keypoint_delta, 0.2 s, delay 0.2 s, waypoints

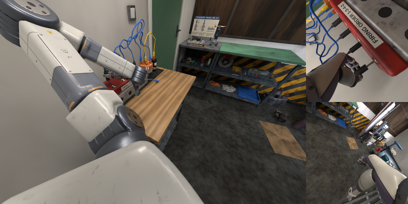R 522 345 43, 0 100 0, 90 0 44, 96, tips 15 -12 123, 21 106 124, 4 106 125, -13 107 122, -28 104 102. L -257 277 521, -99 11 2, -3 -11 -99, 14, tips 17 -32 124, 22 -62 126, 5 -61 125, -13 -56 122, -28 -58 109. Base. Head 64 43. Camera 482, 0 69 73, 100 0 0

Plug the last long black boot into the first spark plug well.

R500500500 L498511502500501513499498485t503472489i499519493m500508496r500499500l500499500 B500500500
